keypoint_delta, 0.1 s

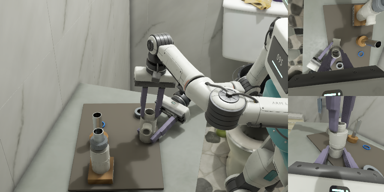R 25 825 918, -66 31 -68, -72 0 70, 54. L 32 724 920, -9 100 0, -99 -9 -9, 37. Base. Camera 852, 1 58 81, 100 -2 0

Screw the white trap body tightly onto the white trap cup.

R500501500493500507507500493 L488503499522503502503496500 B500500500
